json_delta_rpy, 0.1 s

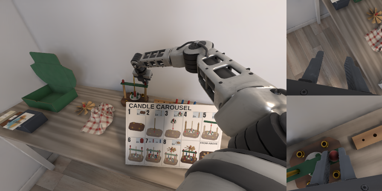R 611 -432 199, 25 -43 -87, -87 -50 0, 17. L 380 279 432, 56 0 -83, 0 -100 0, 40. Base. Head -36 37. Camera 110 -51 560, 64 -47 -61, -59 -81 0

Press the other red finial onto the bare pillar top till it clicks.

{"right": {"position": {"x": -0.1, "y": 0.0, "z": -2.5}, "grip": 0.00}}
